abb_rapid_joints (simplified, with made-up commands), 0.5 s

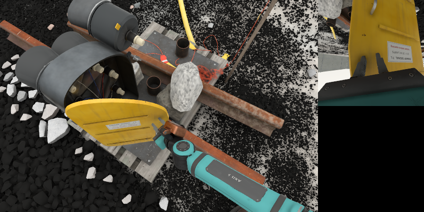R joints -41 17 102 -69 18 66, 780 538 835, 77 29 -56, -47 86 -21, 28. Camera 512 579 1743, 36 -7 -93, -20 -98 -1
MoveAbsJ [-40.9,17.3,102.1,-69.4,17.7,65.7], v10, fine, tool0;
g_MoveTo 28.1;

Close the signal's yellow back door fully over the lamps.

MoveAbsJ [-32.8,25.8,91.6,-68.4,0.9,52.7], v300, fine, tool0;
